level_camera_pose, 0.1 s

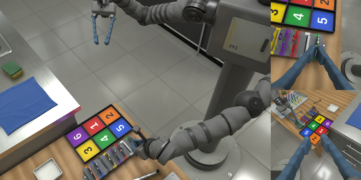R -157 695 844, -8 62 -78, -100 -3 8, 26. L -18 970 497, -39 78 49, 78 0 63, 0. Camera 1020, -1 77 63, 100 2 0
R461674461492562422400497508026 L496742374461578549578500563000

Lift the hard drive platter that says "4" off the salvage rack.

hold
